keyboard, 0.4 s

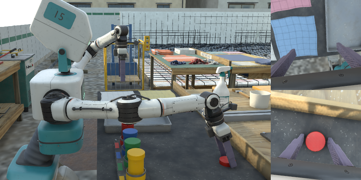R 365 538 1036, 36 93 4, 12 0 -99, 74. L -76 330 1621, 0 100 0, 12 0 -99, 128. Base. Camera 558, 0 24 97, 100 0 0

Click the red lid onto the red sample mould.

R> j1 x4
